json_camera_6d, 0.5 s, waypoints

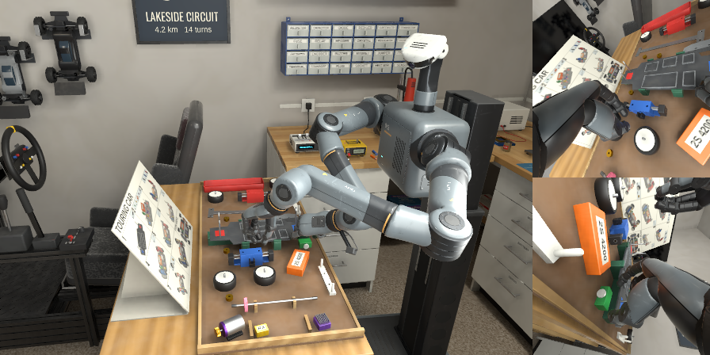R 123 182 1255, -11 35 93, -99 -9 -9, 30, tips 17 14 123, 26 78 124, 6 43 75, -13 40 67. L -15 167 1087, -1 91 41, 80 25 -55, 8, tips 17 -35 123, 25 -59 124, 6 -59 124, -13 -40 67. Base. Camera 737, 1 -91 -41
{"right": {"position": [0.123, 0.182, 1.255], "rotation": [-0.051, 0.934, -0.355, -0.992, -0.088, -0.089], "gripper": 0.030, "thumb": [0.017, 0.014, 0.123], "index": [0.026, 0.078, 0.124], "middle": [0.006, 0.043, 0.075], "ring": [-0.013, 0.040, 0.067]}, "left": {"position": [-0.015, 0.167, 1.087], "rotation": [0.602, -0.324, 0.730, 0.799, 0.254, -0.546], "gripper": 0.008, "thumb": [0.017, -0.035, 0.123], "index": [0.025, -0.059, 0.124], "middle": [0.006, -0.059, 0.124], "ring": [-0.013, -0.040, 0.067]}, "base": [0.000, 0.000, 0.000]}

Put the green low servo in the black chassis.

{"right": {"position": [0.123, 0.206, 1.269], "rotation": [-0.056, 0.931, -0.362, -0.993, -0.091, -0.080], "gripper": 0.029, "thumb": [0.017, 0.014, 0.123], "index": [0.026, 0.078, 0.124], "middle": [0.006, 0.043, 0.075], "ring": [-0.013, 0.040, 0.067]}, "left": {"position": [-0.015, 0.167, 1.087], "rotation": [0.602, -0.324, 0.730, 0.799, 0.254, -0.546], "gripper": 0.008, "thumb": [0.017, -0.034, 0.124], "index": [0.024, -0.060, 0.124], "middle": [0.006, -0.059, 0.125], "ring": [-0.014, -0.040, 0.067]}, "base": [0.000, 0.000, 0.000]}
